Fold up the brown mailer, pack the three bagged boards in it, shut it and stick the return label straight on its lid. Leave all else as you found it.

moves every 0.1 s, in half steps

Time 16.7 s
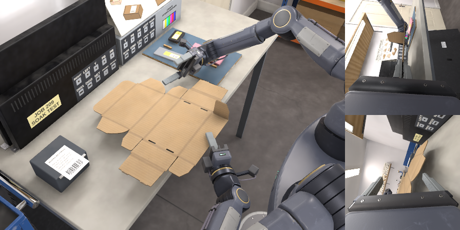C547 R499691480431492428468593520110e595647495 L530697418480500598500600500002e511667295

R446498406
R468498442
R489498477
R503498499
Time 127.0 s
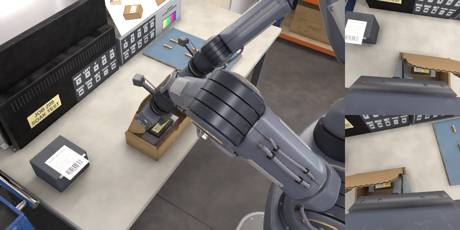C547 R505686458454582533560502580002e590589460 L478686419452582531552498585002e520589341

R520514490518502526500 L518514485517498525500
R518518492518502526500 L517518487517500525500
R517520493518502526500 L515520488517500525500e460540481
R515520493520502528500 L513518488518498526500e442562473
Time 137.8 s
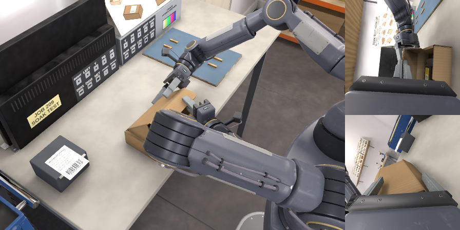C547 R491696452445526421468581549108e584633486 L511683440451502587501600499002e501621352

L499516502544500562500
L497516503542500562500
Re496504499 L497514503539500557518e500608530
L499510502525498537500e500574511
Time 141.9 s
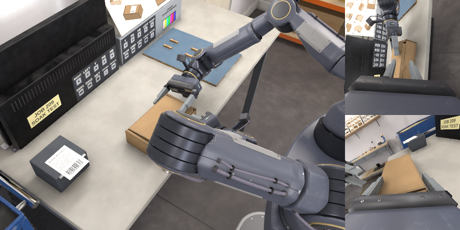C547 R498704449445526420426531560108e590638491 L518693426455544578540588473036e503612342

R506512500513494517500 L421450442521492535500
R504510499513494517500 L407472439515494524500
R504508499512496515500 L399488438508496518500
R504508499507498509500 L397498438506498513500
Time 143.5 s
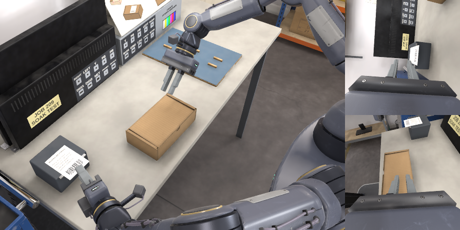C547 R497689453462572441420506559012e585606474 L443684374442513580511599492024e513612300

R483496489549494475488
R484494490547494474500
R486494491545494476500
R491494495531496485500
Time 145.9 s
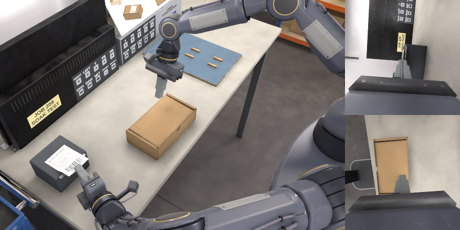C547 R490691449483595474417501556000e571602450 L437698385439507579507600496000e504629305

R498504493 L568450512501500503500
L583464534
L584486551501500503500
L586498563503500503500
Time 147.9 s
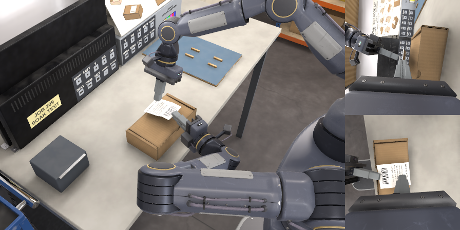C547 R490691448483595474417500556000e571603450 L504695437439500579501600500000e496651343

hold
R500508500500502500500 L505502498497504497500
R494526500502506501500 L509508493493510491500
R494536498502508501500 L510514491488510485500
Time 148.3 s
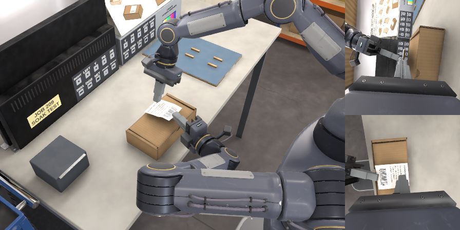C547 R489694448482595475418500558000e570604449 L504696436441504581504600497000e496649341

R499534497 L506516496487504483500
R502528501 L503512499490500486500
R502528501 L504506501494500492500
R503522499
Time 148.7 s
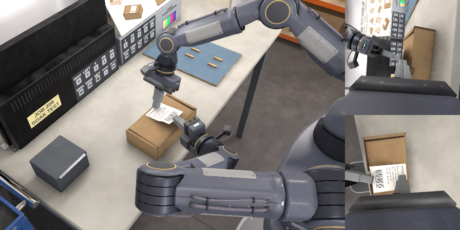C547 R488701448482595476420500559000e567608450 L505699435444516581514599490000e496645340

hold
R502500501 L503498499
hold
hold
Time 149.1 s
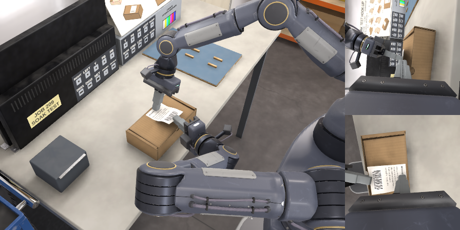C547 R488703448482595476420500559000e567608450 L505699435444516581514599490000e496645340

R503502499
R503506499
R503508499
hold
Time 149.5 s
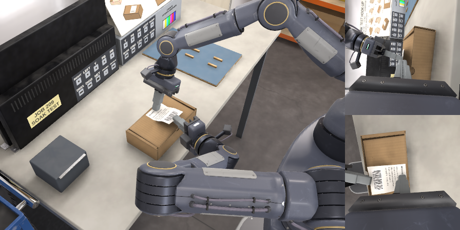C547 R488703448481595476420499560000e567608450 L505699435444516581513599490000e496645340

hold
L503498499500500500510
L503498499500500500508
hold
R502504501
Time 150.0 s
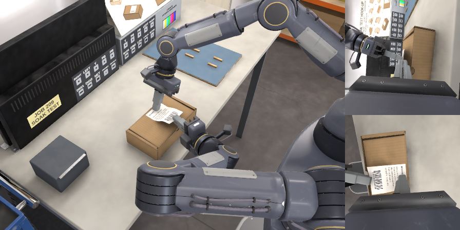C547 R488703448481595476420499560000e567609450 L505699435444516581513599489002e496645340

hold
hold
L513500492503500503500
L531500477507498509500
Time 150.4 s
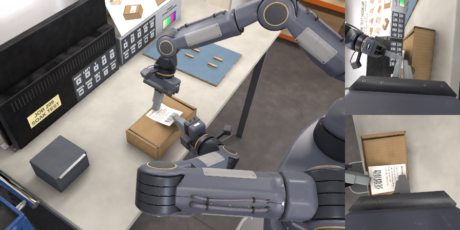C547 R488703448482595476420500559000e567609450 L505699435444515581513599490006e496646340

L537502475509496512540
L522504487504498506540
R502502501 L505502498501500503540
L500500500499500502537
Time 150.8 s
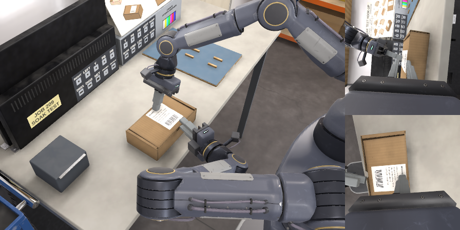C547 R488703448482595476420500559000e567609450 L510700431442509581508600494027e496651341

R502504501
hold
hold
hold
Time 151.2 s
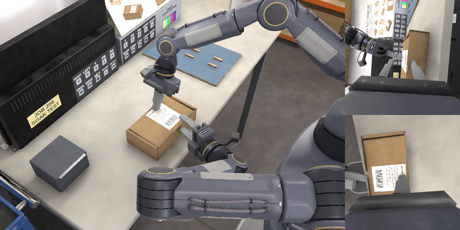C547 R488703448482595476420500559000e567609450 L510700431442510581508600494050e496651341

hold
hold
R510504495
R522504485
R534504476
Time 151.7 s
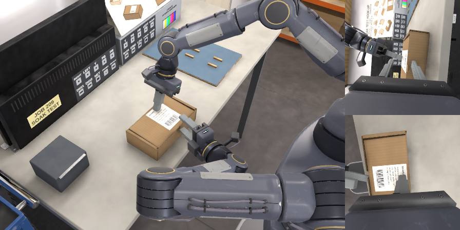C547 R490703447481595476420499560000e568607449 L510700432442510581508599494050e496651341

R540506472
R540506472
R539506474
R540506472
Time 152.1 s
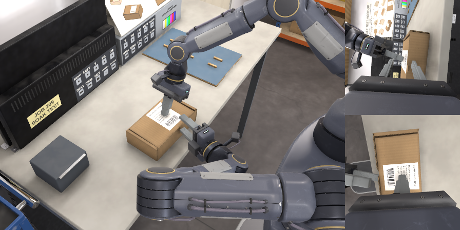C547 R496703442481595476420499560000e571601448 L510700431442510581508599494050e496651341

R540506472
R538506471
R538506471
R531506477
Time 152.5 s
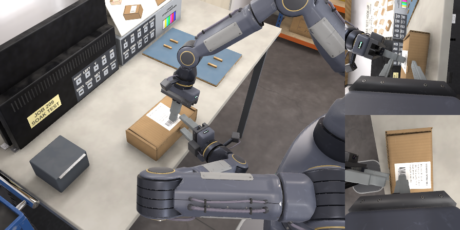C547 R504704437481595476420498560000e574596447 L510700431442510581508599494050e496651341

R519504488
hold
R506504496
hold
hold
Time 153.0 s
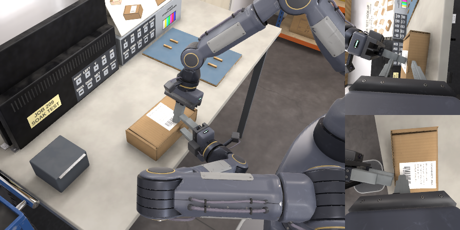C547 R505704435481595476420499560000e575595446 L510700431442510581508599494050e496651341

R512464508 L492480468500498500503
R522428523498500499524 L482462436498498499508
R534418542 L470458423496498499500e508418424
R547436559500500500540 L454466426496498499510
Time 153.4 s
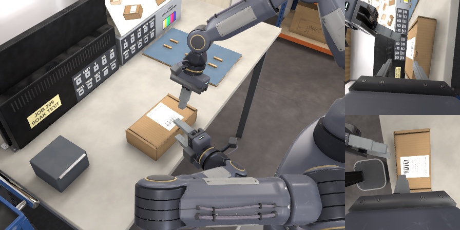C547 R511691442481595476420499560000e583588448 L504693419441512580509599492064e496641330

R553450572500500500540 L446470432494496500500
R555456577500500500540 L442470430494496500506
R558456576500498500540 L443468429494496498500
R552460568500498500538 L447470434494496498500
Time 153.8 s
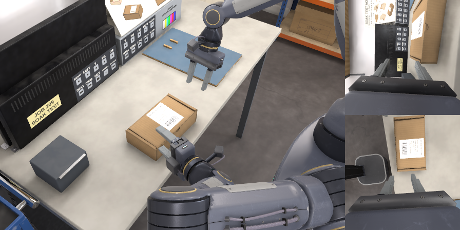C547 R522681458481595475419499559054e595582454 L491687403439516577510599488070e503622313

R533474544 L466480458
R512492515
hold
hold
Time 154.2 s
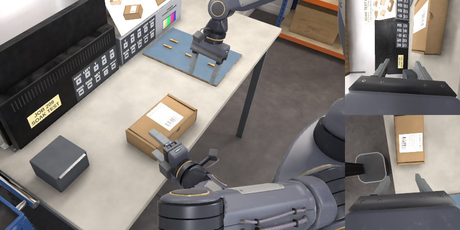C547 R525679461481595475419499559070e599581456 L488686400438517577511599487070e508616308

L503498499
hold
hold
hold
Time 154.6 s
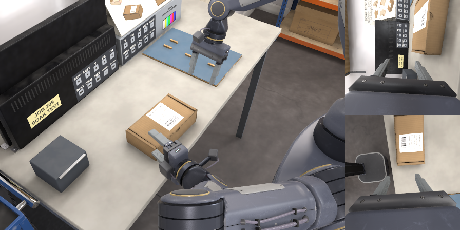C547 R525679461481595475419499559070e599580456 L488686400438517577510599487070e508616308

hold
hold
hold
hold
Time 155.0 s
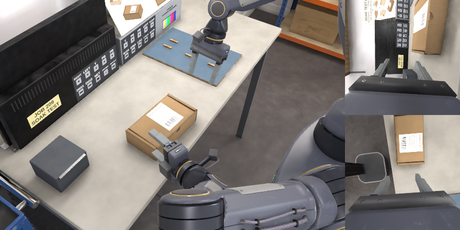C547 R525679461481595475419499559070e599581456 L488686400438517577510599487070e508616308

hold
hold
hold
hold
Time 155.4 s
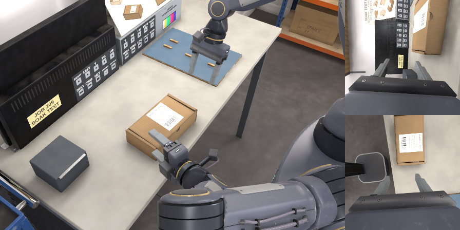C547 R525679461481595475419499559070e599581456 L488686400438517577510599487070e508616308

done
